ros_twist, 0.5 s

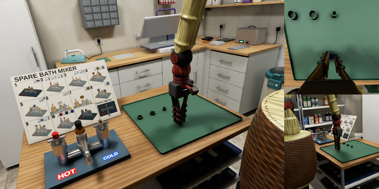R 483 53 36, 0 0 -100, -8 -100 0, 17. Base. Camera -20 533 486, 78 -46 -42, -54 -84 -7

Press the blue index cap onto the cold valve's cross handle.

twist: {linear: {x: 0.024, y: 0.151, z: 0.092}, angular: {x: 0.00, y: -0.01, z: 0.00}}
gripper: {position: 0.007}
cmd_vel: {linear: {x: 0.000, y: 0.000}, angular: {z: 0.000}}
